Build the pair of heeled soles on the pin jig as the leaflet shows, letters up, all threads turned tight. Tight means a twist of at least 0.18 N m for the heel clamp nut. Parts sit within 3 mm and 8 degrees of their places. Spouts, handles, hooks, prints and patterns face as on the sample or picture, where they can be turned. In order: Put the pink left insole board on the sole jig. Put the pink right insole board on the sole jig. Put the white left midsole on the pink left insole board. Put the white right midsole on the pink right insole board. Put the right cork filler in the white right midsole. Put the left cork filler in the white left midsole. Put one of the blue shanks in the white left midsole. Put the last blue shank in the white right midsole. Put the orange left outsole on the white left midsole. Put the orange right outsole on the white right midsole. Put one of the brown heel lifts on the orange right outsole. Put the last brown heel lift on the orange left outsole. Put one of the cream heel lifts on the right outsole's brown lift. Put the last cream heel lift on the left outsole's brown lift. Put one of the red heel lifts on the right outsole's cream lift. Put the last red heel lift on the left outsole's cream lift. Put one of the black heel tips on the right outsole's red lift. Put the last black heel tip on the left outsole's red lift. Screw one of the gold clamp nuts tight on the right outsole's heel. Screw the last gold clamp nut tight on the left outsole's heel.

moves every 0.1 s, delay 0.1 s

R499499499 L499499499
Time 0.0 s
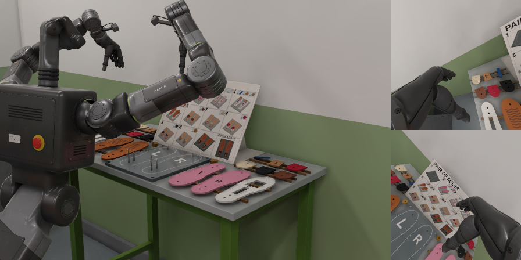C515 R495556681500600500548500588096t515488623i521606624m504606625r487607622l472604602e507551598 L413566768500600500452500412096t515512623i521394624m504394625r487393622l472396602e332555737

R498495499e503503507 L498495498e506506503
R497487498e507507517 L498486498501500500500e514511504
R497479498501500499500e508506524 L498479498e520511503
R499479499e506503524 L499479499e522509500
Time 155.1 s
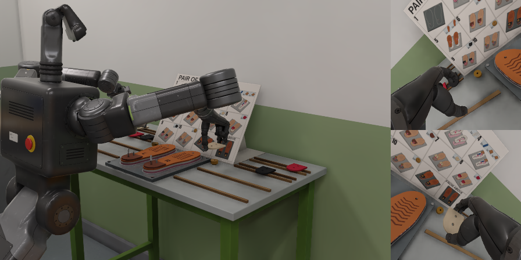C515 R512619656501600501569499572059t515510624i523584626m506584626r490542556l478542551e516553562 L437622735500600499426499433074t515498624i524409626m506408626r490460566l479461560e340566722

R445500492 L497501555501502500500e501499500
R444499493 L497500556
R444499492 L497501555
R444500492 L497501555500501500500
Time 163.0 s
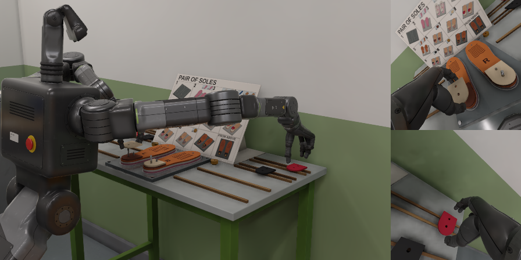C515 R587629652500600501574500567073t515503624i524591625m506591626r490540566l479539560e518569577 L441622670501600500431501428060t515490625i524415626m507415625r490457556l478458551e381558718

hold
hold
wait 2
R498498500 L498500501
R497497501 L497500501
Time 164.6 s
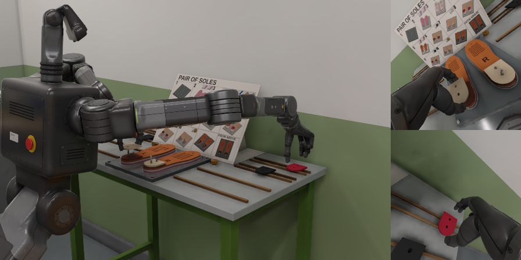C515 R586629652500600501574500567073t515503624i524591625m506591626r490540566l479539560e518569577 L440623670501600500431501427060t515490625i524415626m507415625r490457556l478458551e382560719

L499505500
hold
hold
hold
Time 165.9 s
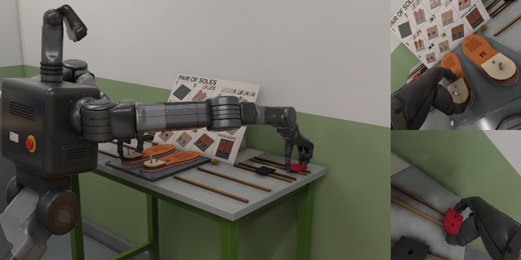C515 R586638652500600500574500568063t515508624i524586625m506587625r490540566l479539560e518573578 L440631670501600499431500428060t515490625i524415626m506415625r490457556l478458551e383566719

Rt500502500i500499500m500499500 Lt500502500i500498500m500498500
Rt500508500i500497500m500498500r500500498l500500499 Lt500502500i500498500m500498500
Rt501514499i499494500m500495499r500500497l501500497 L499498500t500503500i500497500m500497500
Rt501516499i499493500m500494499 L499493500t500504500i500498500r500501502l500501501
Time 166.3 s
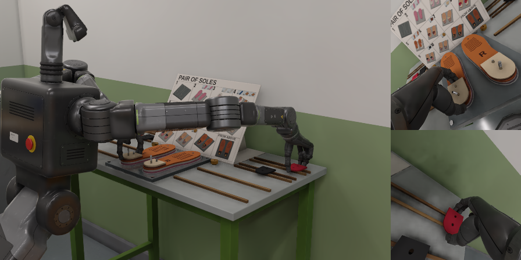C515 R586638652501600500574500568060t515510624i524585625m506585625r490540566l478539559e518573578 L440631670501600499431500428066t515493625i524412626m507412625r490457556l478458551e383566719

Rt501516499i499492500m500492499r500500497 L499486502t500504500i500498500m500498500r500503503l500500503e496488500
Ri500491500r500500497l501500498 L498476508t500503500m500498500r500501505l500501504
R499497500l500500498 L497470516r500501503l501503504
R498492500r500500497l500500498 L496475530r500499505l501502505
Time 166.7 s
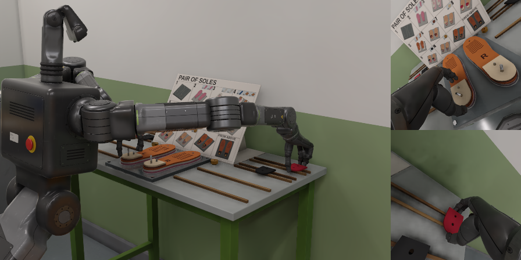C515 R586638652500600500574500568058t515511624i524584625m506584625r491540562l479539556e518573578 L440625672502600499431500428072t515497625i524410626m507409625r490459560l478459554e378560720

R495485500r500500497l500500498 L496486544r500501505
R487475500e500481489 L494496554r500501505e446504507
R476470500r499501497l500501498e500475482 L494500557l500500502e449506504
R461475499500499500500e500473474 L494501558501500500500e453507501
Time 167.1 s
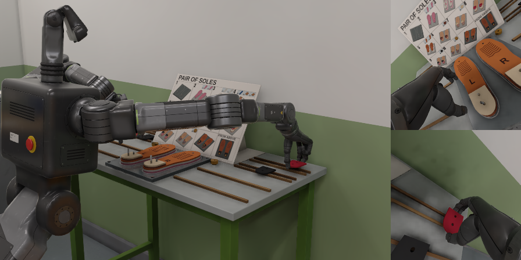C515 R583632652501600500574500568058t515510624i524584626m506584625r491540559l479540554e518567573 L439620690501600499431500428073t515497625i524410626m507409625r490460565l479461559e358560723

R448486498 L494502558e460510500
R441493497500499501500r500501499l500501499 L494502558e467509498
R441494498500499501500 L495502557500500500500e474506497
R441495498 L494502557
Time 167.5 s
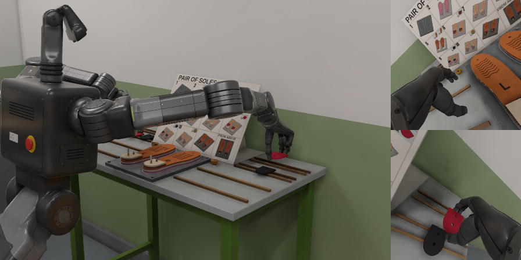C515 R564626651501600500573499569058t515510624i524584626m506584625r490541557l478541552e517559562 L437621713501600499431500428073t515497625i524410626m507409625r490460566l478461560e344564723

R440495499r500501499l500501499 L494502557
R439496498500499500500 L494503557501500500500
R440495499 L495501557
R440495498500499501500 L495502558
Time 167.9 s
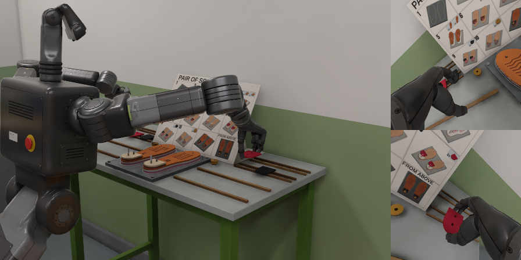C515 R540625651501600500572499569058t515510624i524584626m506584625r490542556l478542551e516556557 L435623736500600499430500428073t515497625i524410626m507409625r490460566l478461560e338566722

R441495498499499501500e498491504 L495502556
R441495498e498490507 L496505552501501500500e508503502
R440496498500498501500e498490512 L496509545e508501502
R441495498 L497512530e508503502
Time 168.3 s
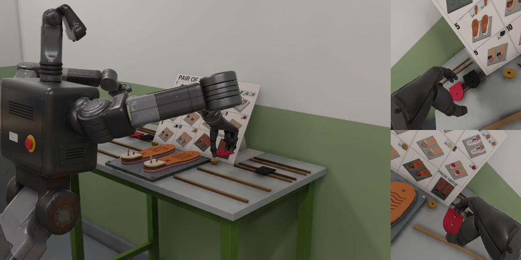C515 R519623651501600500571500570058t515510624i524584626m506584625r490542556l478542551e516554558 L434624756500600499430500428073t515497625i524410626m507409625r490460566l478461560e339567722

R441495498 L498511514
R441495498499499500500 L499508503
R441496498
R441495498e493486539 L500499499
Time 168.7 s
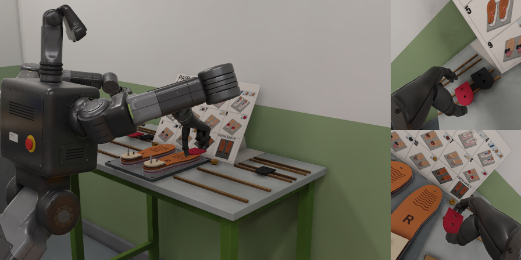C515 R496622650501600500570499571058t515510624i524584626m506584625r490542556l478542551e515550565 L433629764500600500430500429073t515497625i524410626m507409625r490460566l478461560e341569723

R442496498500499501500e489486543
R446497498e487488544
R451500497500499500500e486492544
R464504497e488497536
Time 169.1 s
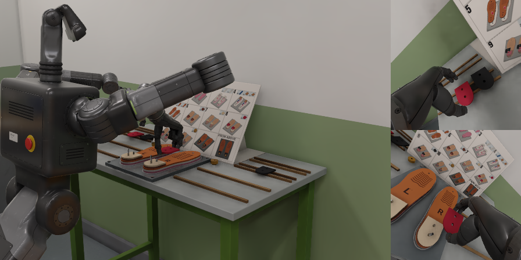C515 R470620650500600500570500572058t515510624i524584626m506584625r490542556l478542551e509544587 L433629765500600500430500429073t515497625i524410626m507409625r490460566l478461560e341569723

R479506498e492499523
R492505499
hold
R501499499500500501500
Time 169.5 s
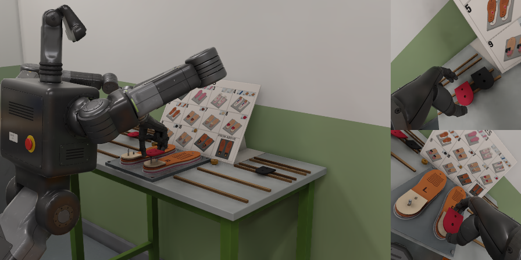C515 R463622650501600500569500572058t515510624i524584626m506584625r490542556l478542551e507544593 L433629765500600500430500429073t515497625i524410626m507409625r490460566l478461560e341569723

hold
R500499499
hold
hold
R501500498 L501499498
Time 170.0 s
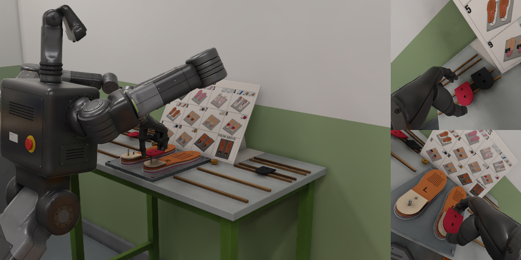C515 R463622650500600500569500572058t515510624i524584626m506584625r490542556l478542551e507544593 L433629765500600500430500429073t515497625i524410626m507409625r490460566l478461560e341569723

R502501498
hold
L500498498
hold
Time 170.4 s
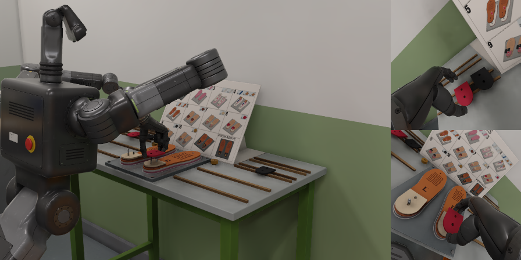C515 R463623649500600500569500572058t515510624i524584626m506584625r490542556l478542551e508544592 L433629764500600500430500429073t515497625i524410626m507409625r490460566l478461560e341569723

Rt502516498i499492499r500501500
R499498498
R500497497502500500500
R500498497
R500500498
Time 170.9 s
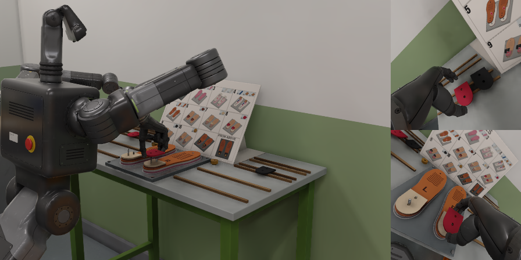C515 R463622649500600501569499572058t516511624i524584625m506584625r490543556l478542551e508544591 L433629764500600500430500429073t515497625i524410626m507409625r490460566l478461560e341569723

R499503498
R500506499
R500506498
hold
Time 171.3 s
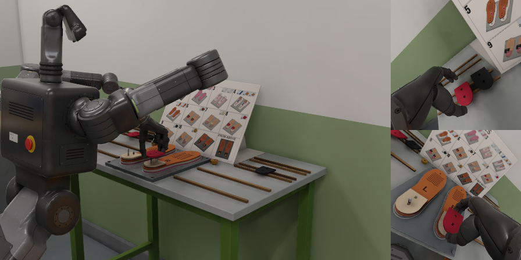C515 R463624649500600501569499572058t516511624i524584625m506584625r490543556l478542551e508545592 L433629764500600500430500429073t515497625i524410626m507409625r490460566l478461560e341569723

hold
R500499499
hold
Rt500515499 L500500499t500499500i500501500m500502500
R500501499500499499500 L500506499t500498500
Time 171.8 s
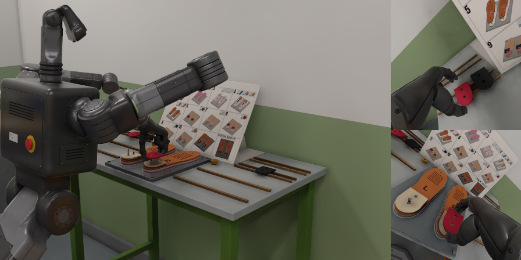C515 R463625649500600501569499572058t516511624i524584625m506584625r490543556l478542551e508546593 L433629764500600500430500429073t515497625i524410626m507409625r490460566l478461560e341569723

R500503499499498498500 L500513499t500493500i500503500m500504500r500499498l501500498
R500506499 L499517498500500501500t500501500i500499500m500501500r500499500l501500500
R500508499 L499517499t500495500i500502500m500503500r500500499l500500499
R500510498 L500512499t500502500i500500499m500499500r500500501l500500501
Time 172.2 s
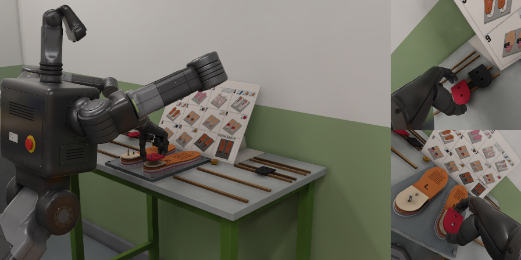C515 R463627649502600500568499573058t516510624i524584625m506584625r490543556l478542551e508547594 L433635764500600500430500429068t515494625i524411626m507412625r490459565l479461559e342571723

R500509498t500512499i500494500m500495500 L500508499t500499500i500501500m500503500
R500506499t500504500i500498500m500498500 Lt500497500i500504500m500505500r500500501
R500503499t500499500i500501500m500501500 Lt500497500i500506500
Rt500499500i500501500m500501500 Li500505500m500505500
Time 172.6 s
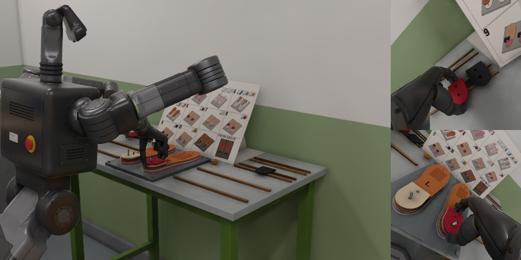C515 R463630649502600500568499573060t515509624i524585625m506585625r490543556l478542551e508550596 L433638764499600500430500429062t515492625i524415625m506416626r490460566l479461560e342572723

Rt500498500i500502500m500502500 Lt500502500i500505500m500500499
Rt500498500i500503500m500502500 Lt500496500i500501500m500502500r500500499
R500498499t500496500i500504500m500504500 Lt500489499i499503500m500504499r500500497l500500498
R501492499t500496500m500503500r500499502l500499501 Lt501483499i499505500m500507499l501500497
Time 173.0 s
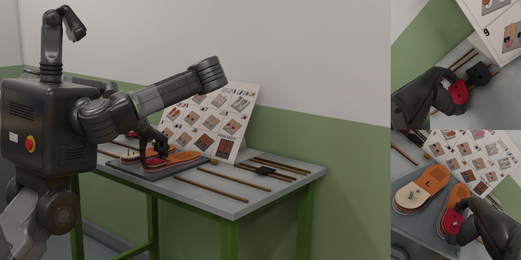C515 R463630649502600500568499573064t515507624i524587625m506587625r490543556l478542551e508550596 L433638764500600500430500429061t515493625i524417625m506417625r490460566l479461560e342572723

R502485499l501498503 Lt501485499r500500497
R508477498t500498500i500502500m500502500r500498506l501498506e501482481 Lt501485499i500508500m500509499r500500497l501499497
R516473498i500501500r500499504l500499503 L500497498r500500497
R532478498l500500502 L500492498r500500497l500500498
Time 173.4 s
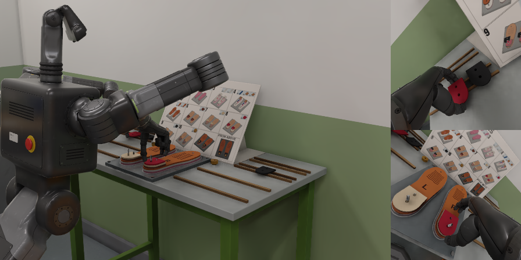C515 R465624649502600500568499573071t515504624i524590625m506590625r490541560l479540555e508546592 L433638764500600500430500429059t515491625i524417626m507417625r490460562l479460556e342572723

R545490497r500500502l500500502 L501486496i499508499r500500497l500500498
R555498496 L502477489
R558501496r500500502e510512451 L502472479r500499497l500499498e494487498
R559501497r500500502l500500502 L502475465
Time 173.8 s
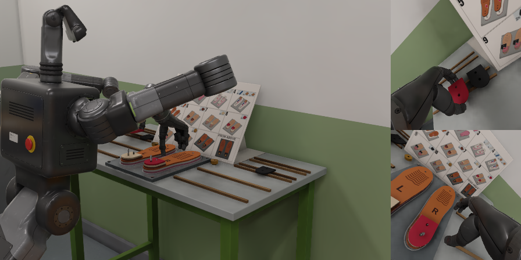C515 R483620648501600500568499573072t515503624i524590625m506591625r490541563l478540557e513546574 L433632762500600500430500429059t515491625i524417625m507418625r491460559l479460554e342571723

R557501497500500500500 L503484453500499500500
R558502497r500500502 L504491446r499499499l500499498
R559502497500501500500l501499501 L505493444
R558502497r500499501e500509479 L505494444e505493500
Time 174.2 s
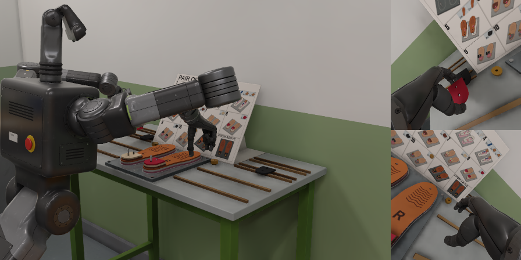C515 R510621647501600500568500573072t515503624i524590625m506591625r490541565l478540559e515553555 L435626741500600500431500428059t515491625i524417625m507418625r490458557l478459551e339567722

R558501497e500507486 L506494443t500485499r500499499
R557500498e500506491 L505494444
R558501497e500504494 L505494443
R557502497501501500500e501506498 L504495444
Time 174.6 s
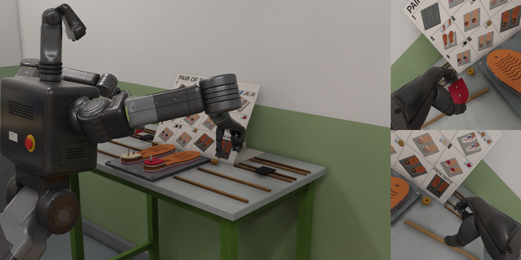C515 R533623646500600499568500573072t515503624i524590625m506591625r490540566l479539560e515555551 L437624718500600500431500428059t515491625i524417625m507418625r490458556l478458551e344564723

R557500498e504513502 L504493445
R552505498 L504493444
R545510498 L504494444
R529513499 L504495443
